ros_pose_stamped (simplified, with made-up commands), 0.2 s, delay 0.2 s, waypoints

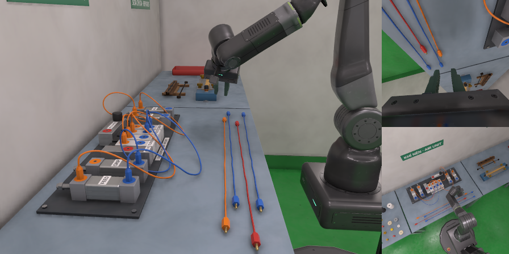R 449 -219 937, 0 -58 -82, 98 -16 11, 24. Base. Camera 456 857 1194, 9 -93 -34, -100 -9 -1
pose: {position: {x: 0.4490, y: -0.2192, z: 0.9365}, orientation: {x: 0.736, y: 0.605, z: -0.192, w: 0.235}}
gripper: {position: 0.0242}
base: {forward: 0.0000, left: 0.0000, turn_left: 0.000}

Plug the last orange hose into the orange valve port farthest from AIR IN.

pose: {position: {x: 0.4346, y: -0.2244, z: 0.8650}, orientation: {x: 0.659, y: 0.634, z: -0.284, w: 0.289}}
base: {forward: 0.0002, left: 0.0002, turn_left: -0.001}
